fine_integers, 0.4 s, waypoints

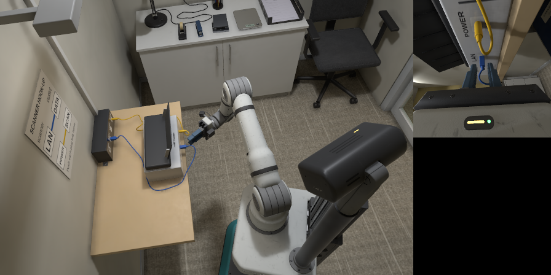R 442 -296 50, 60 80 -1, 0 -1 -100, 22. Base. Camera 125 447 1246, 17 -53 -83, -98 -21 -7
44216,-29566,5022,-15190,5006,-5001,2190,0,0,0

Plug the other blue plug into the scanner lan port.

40455,-34619,6443,-15190,4997,-4998,5829,-3,-2,-3
